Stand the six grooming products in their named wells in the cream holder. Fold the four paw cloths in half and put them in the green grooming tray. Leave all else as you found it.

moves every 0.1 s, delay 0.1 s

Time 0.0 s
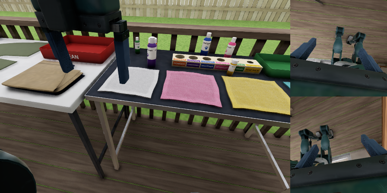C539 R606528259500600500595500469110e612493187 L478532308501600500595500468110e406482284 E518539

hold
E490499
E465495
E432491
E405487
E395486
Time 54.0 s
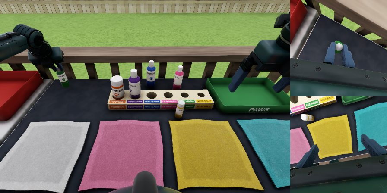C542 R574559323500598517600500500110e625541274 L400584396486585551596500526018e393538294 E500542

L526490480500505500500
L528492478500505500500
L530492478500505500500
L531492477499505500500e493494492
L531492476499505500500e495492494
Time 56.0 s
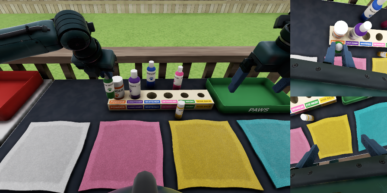C542 R574559323500598517600500500110e625541273 L470568357508585552599500485018e398530297 E500542

L540496497500507499500e524494514
L540497498500507499500
L539497499500507500500
L539497502500508500500
L539498505500507500500
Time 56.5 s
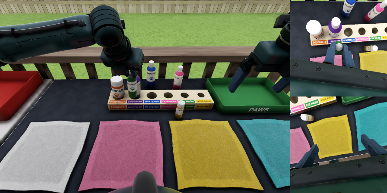C542 R574559323500598517600500500110e625541274 L492567356515585550596500472018e412528305 E500542

L538499509501507500500
L538500511501507500500e533498509
L537500513500507499500e532497507
L537499513500506499500e534500506
L537499513501506500500e536502505
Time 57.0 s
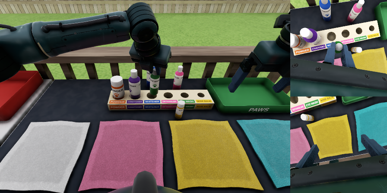C542 R574559323500598517600500500110e625541274 L513566361522585548591500459018e430527310 E500542

L538500512501507500500e536502503
L538499513500507500500
L537500513500506500500
L535501512501506499500
L532503512501505499500
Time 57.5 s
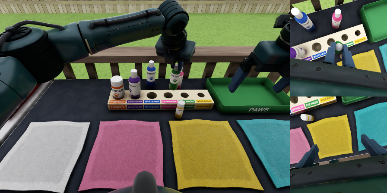C542 R574559323500598517600500500110e625541274 L533566368527585545586500448018e451528311 E500542

L526507513500503500500
L521513512500502500500
L515516510
L510517509
L506517506
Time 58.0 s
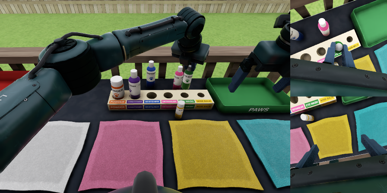C542 R574559323500598517600500500110e625541274 L547572374530585543582500443018e469532308 E500542

L504516503
L501514502
L500512501
L500508500
L500506499
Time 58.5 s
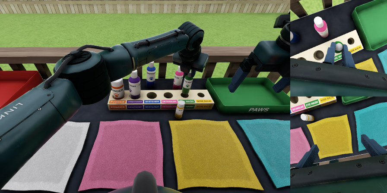C542 R574559323500598517600500500110e625541274 L549580376530585544582500443018e472537307 E500542

hold
L500501500
hold
hold
L500501499
L500502499
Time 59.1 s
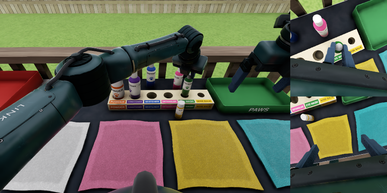C542 R574559323500598517600500500110e625541274 L549582376530585544583500444018e472538307 E500542

L499505499
L500507500
L500508500
L500508500
L500508500
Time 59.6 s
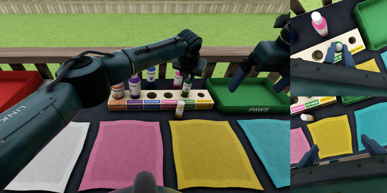C542 R574559323500598517600500500110e625541274 L549585376530585544583500443018e472540307 E500542

L500508500
L500508500e499501500
Re499500501 L500508500
L500506500
L500506499
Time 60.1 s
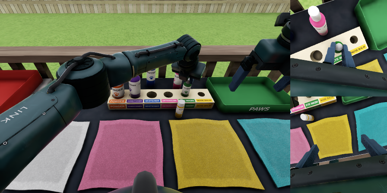C542 R574558323500599517600500500110e625541274 L549588376530585544582500443018e472540307 E500542

L500506500
L500503501
L500501500
hold
hold
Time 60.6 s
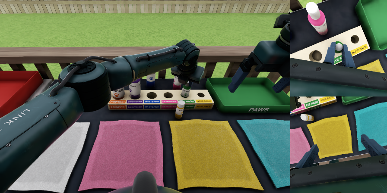C542 R574559323500598517600500500110e625541274 L549592376530585544582500443018e472542307 E500542

L500500500500500500523
hold
hold
hold
hold
hold
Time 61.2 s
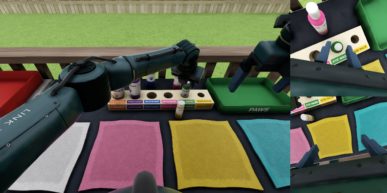C542 R574559323500598517600500500110e625541274 L549592376530585544582500443041e472542307 E500542

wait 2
L499497499
L498493497
L496488496
L495483495
L495478492
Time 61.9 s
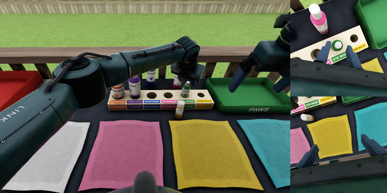C542 R574559323500598517600500500110e625541274 L547588375530585544583500444041e469540308 E500542

L493475490
L489475487500501501500
L485478483499501502503
L479486479498502504500
L474494476497504506500
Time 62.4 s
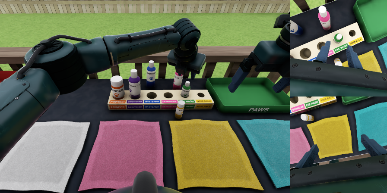C542 R574559323500598517600500500110e625541274 L542575367529586543582501442044e460533311 E500542

L471499474497504507500
L470500473497504507503
L469500473496504507500
L469500473496505507500e473492499
L470500473496505507500e475492498
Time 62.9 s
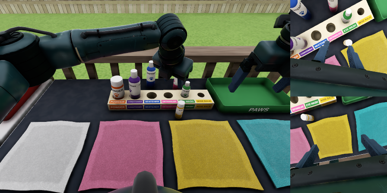C542 R574559323500598517600500500110e625541274 L525574353521591536577508436047e443530312 E500542

L470500473496504507504e476493497
L470501474496505507500
L470503475496506507500
L471505477496509506500
L472507480495511505500
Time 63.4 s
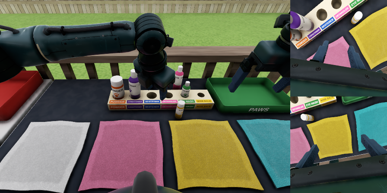C542 R574559323500598517600500500110e625541274 L509574339513595529568513428051e429527310 E500542

L472510481495513505500
L472511482495514505504
L472511482495514505500
L472510482495514504500e475502490
L472510482495514504500
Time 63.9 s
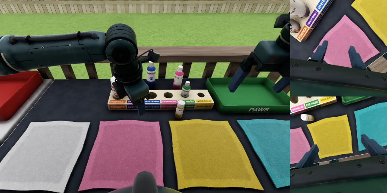C542 R574559323500598517600500500110e625541274 L494580329510598518547511412055e415530307 E500542

L472509483496514504503
L472510483496514504500
L473510483495513505500
L474509484495512505500
L476508485496512504500
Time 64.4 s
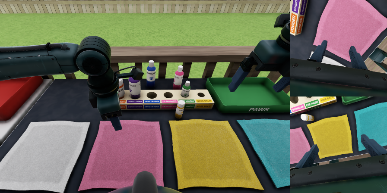C542 R574558323500598517600500500110e625541274 L479585319506600508522506403058e403532300 E500542

L478508486497511503500
L481507488497509503503
L485505491497507502500
L488504493498506502500
L491503495499504502500
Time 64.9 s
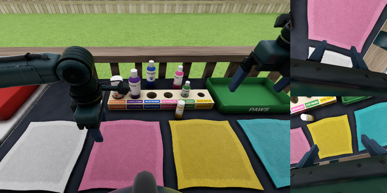C542 R574558323500598517600500500110e625541274 L468588313502600502504502400061e394534295 E500542

L494502496499503501500
L497501498
hold
hold
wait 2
R496502502
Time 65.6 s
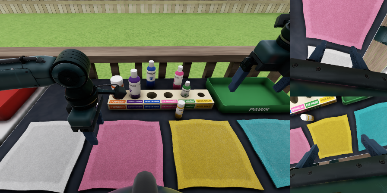C542 R574558323500598517600500500110e625541274 L466589312500600501500501400061e392535293 E500542

R492505505500500500491e498497504
R487510510500499500500e495494508
R482513513500499500485e494494511
R478515515500499500500e489494516
R477515517500499500493e489495517
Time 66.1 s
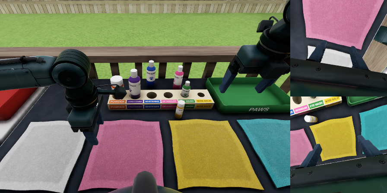C542 R567563328500599517600500501093e623539277 L466589312500600501500501400061e392535293 E500542

R476516517e485500519
R476517517501499500492
R475517517501498500500
R475517516500498500493
R475516516
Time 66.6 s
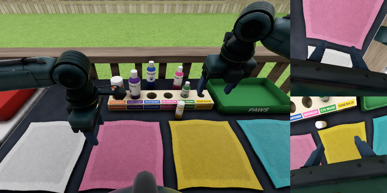C542 R553573337500599517600500503074e615541288 L466590312500600501500501400061e392535293 E500542

R476516517500499500493
R476517517
R477518516501498500494
R482520514
R487522512500499501497
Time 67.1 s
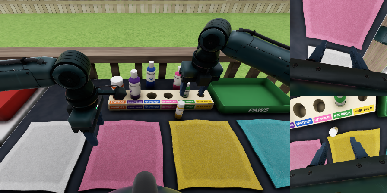C542 R540582346499599517600499506058e604545297 L466590312500600501500501400061e393535293 E500542

R493524508
R497522505
R499516503501500500500
R500511502
hold
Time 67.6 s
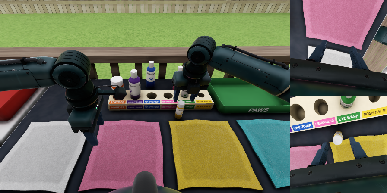C542 R537593350499599517600500506055e600550299 L466590312500600501500501400061e392535293 E500542

hold
R500500500
hold
R500501500
R499504500
R499508500
R499512501
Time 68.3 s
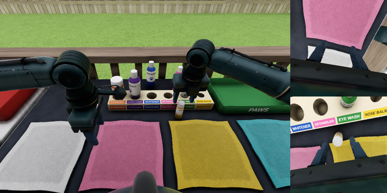C542 R537595350499598517600500506055e600551299 L466590312500600501500501400061e392535293 E500542

R499514502e498503501
R498514502500500499500e498502501
R499514501
R499512501
R499509500
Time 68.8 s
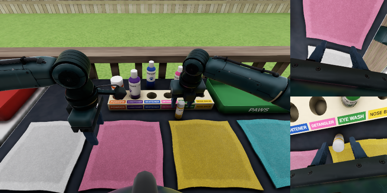C542 R537602351499599517600499506055e599553299 L466589312500600501500501400061e393535293 E500542

R500505500
hold
hold
hold
R500499500500500500497
hold
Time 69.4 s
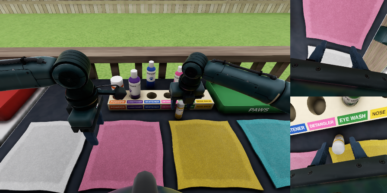C542 R537604351499599517600499506055e599555299 L466590312500600501500501400061e392535293 E500542

R500500500500500500497
hold
R500500500500500500497
hold
R500500500500500500497
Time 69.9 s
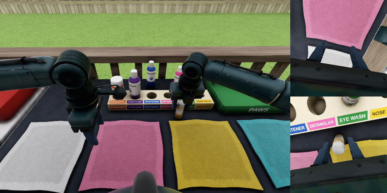C542 R537604351499599517600499506046e599555299 L466590312500600501500501400061e392535293 E500542

hold
R500500500500500500497
hold
R500500500500500500497
hold
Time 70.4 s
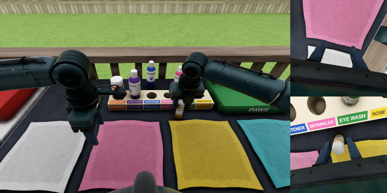C542 R537604351499599517600499506040e599555299 L466590312500600501500501400061e392535293 E500542

R500500500500500500497
hold
R500500500500500500497
hold
R500500500500500500497
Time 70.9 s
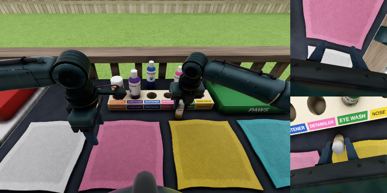C542 R537604351499599517600499506031e599555299 L466590312500600501500501400061e392535293 E500542

hold
R500500500500500500497
hold
R500500500500500500497
hold
R500500500500500500497
R500500500500500500497
hold
R500500500500500500497
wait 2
R500496500
R501492500
R502486500
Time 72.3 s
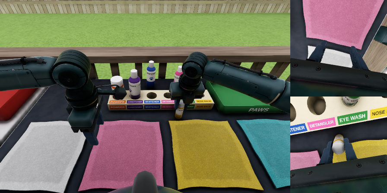C542 R537604351499599517600499506027e599554299 L466590312500600501500501400061e392535293 E500542

R503481500
R503476500500501501500
R505474500
R509477501
R514482503500502500500
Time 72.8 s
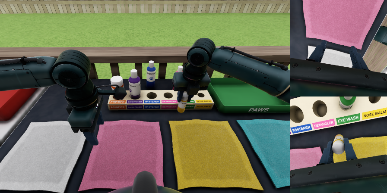C542 R538593351499598517600500506027e600550299 L466590312500600501500501400061e392535293 E500542

R521490505500503500500
R526495506500504500500
R528497507500505500500
R528498507500505500500e512496491
R527498509500504500500e511494492
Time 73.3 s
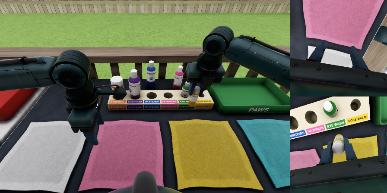C542 R550587353500598517600500500027e606548295 L466590312500600501500501400061e392535293 E500542

R525498511500504500500
R519499516
R515499522
R511500525
R510501526
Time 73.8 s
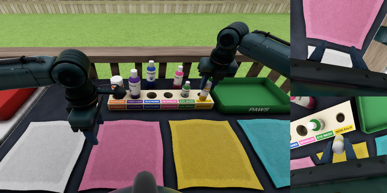C542 R562586361500599517600501494027e608546294 L466589312500600501500501400061e392535293 E500542

R509502525
R507504522
R505507515
R503510509
R502509505
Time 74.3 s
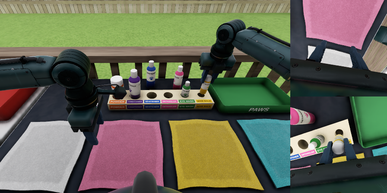C542 R566588373500599517600501494027e602545299 L466589312500600501500501400061e393535293 E500542

R500507503
hold
R500501500
hold
hold
R500501501500501499500
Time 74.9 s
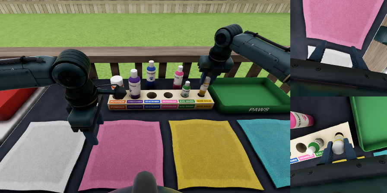C542 R566591375500598517600501494027e601547299 L466589312500600501500501400061e392535293 E500542

R500503502
R500505501
R500507500
R500508500
R500509500
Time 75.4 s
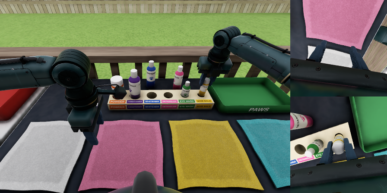C542 R566593375501598517600500493027e600548299 L466589312500600501500501400061e392535293 E500542

R500509500
R500508500
R500508500
R500508500
R500508500
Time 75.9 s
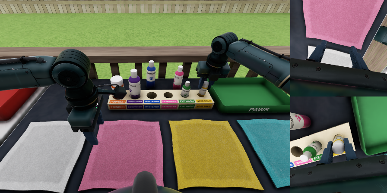C542 R567598375501598517600500493027e600550299 L466589312500600501500501400061e392535293 E500542

R500507500
R500506500
R500504500
hold
hold
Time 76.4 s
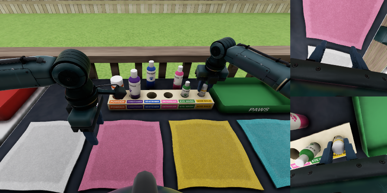C542 R567602375501598517600500493027e600551299 L466589312500600501500501400061e392535293 E500542

hold
R500500500500500500521
hold
hold
hold
hold
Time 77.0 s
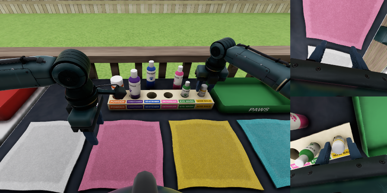C542 R567602376501598517600500493046e600551299 L466589312500600501500501400061e392535293 E500542

hold
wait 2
R500495499
R500490499
R500482498e503489500
R500476497
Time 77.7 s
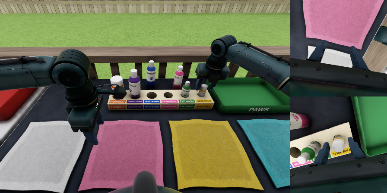C542 R567599375501598517600500493048e600551299 L466589312500600501500501400061e392535293 E500542

R499471497
R498470498
R494473502501498500500
R489476507503497500500
R484481513504496500500
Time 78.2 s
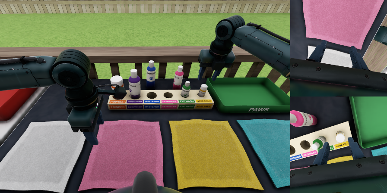C542 R565584375501598519600500495048e601544300 L466589312500600501500501400061e392535293 E500542

R479484517506495500500
R477486519506495500500
R478485520506495500500
R477486520507495500500
R478488519507495500500
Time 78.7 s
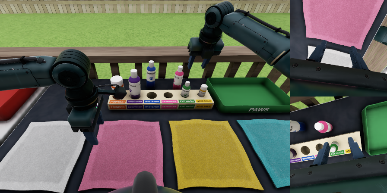C542 R553575385499596529600500504048e592540305 L466589312500600501500501400061e393535293 E500542

R480494518505496500500
R482503516503497500500
R486511513502498500500
R490515509
R493514506
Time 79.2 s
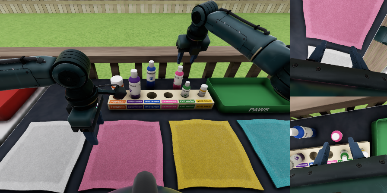C542 R544576393497593535599500510048e582539309 L466589312500600501500501400061e393535293 E500542

R496509503
R498504501
hold
hold
hold
R500503501e501498499
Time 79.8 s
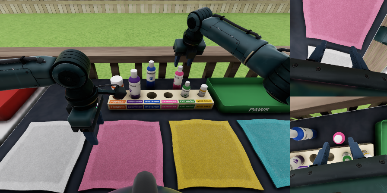C542 R542579394497593536599500510048e579541309 L466589312500600501500501400061e393535293 E500542

R500507503
R500509504
R499510504
R499510504
R499511504
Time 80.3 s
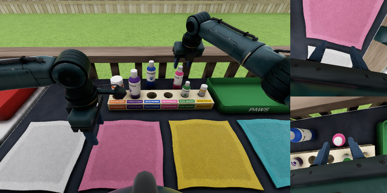C542 R542583396497593535599500510048e578542310 L466589312500600501500501400061e392535293 E500542

R499509503
R499506502
R499503502501500501500
hold
hold
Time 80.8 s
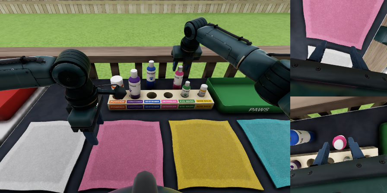C542 R541587397496593536599500510048e576543310 L466589312500600501500501400061e393535293 E500542

hold
R500500499500500500495
hold
R501500500500500500495
hold
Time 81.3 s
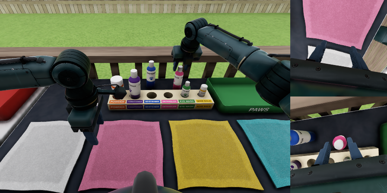C542 R541587397496593536599500510040e576544310 L466589312500600501500501400061e392535293 E500542

R500500500500500500495
hold
R500500500500500500495
hold
R500500500500500500495
